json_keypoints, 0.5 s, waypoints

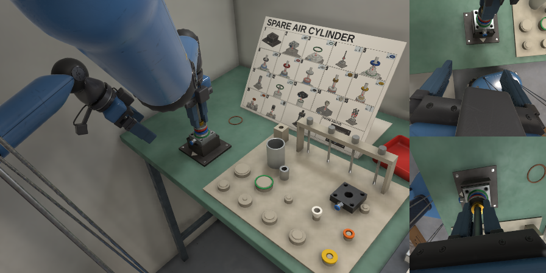R 494 142 907, 0 0 -100, 100 -10 0, 23. L 353 203 955, 46 -19 -86, -39 -92 0, 94. Base. Camera -8 -416 1431, 53 58 -61, 64 -75 -15
{"right": {"points": [493.8, 142.5, 1027.2, 473.0, 144.3, 907.1, 515.4, 140.1, 907.2]}, "left": {"points": [296.8, 226.3, 1058.8, 330.5, 150.5, 955.0, 374.5, 255.6, 955.1]}, "base": [0.0, 0.0, 0.000]}

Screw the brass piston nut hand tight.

{"right": {"points": [494.1, 142.7, 1024.1, 466.9, 150.9, 904.0, 521.9, 133.7, 904.2]}, "left": {"points": [297.8, 227.2, 1059.0, 331.4, 151.3, 955.2, 375.5, 256.5, 955.2]}, "base": [0.1, 0.2, 0.000]}
